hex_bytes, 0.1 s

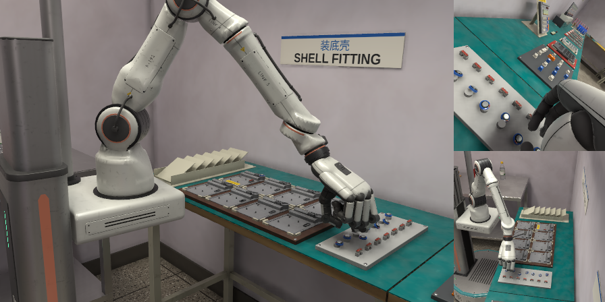R 308 425 949, 0 100 0, 79 0 -61, 10, tips 24 44 155, 25 88 156, 9 62 106, -14 57 94, -30 56 85. Base. Camera 456, 0 23 97, 100 -2 0

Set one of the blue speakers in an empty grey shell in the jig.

80080081F800800800ED6800800800800800800800800800800800800800800800800800800
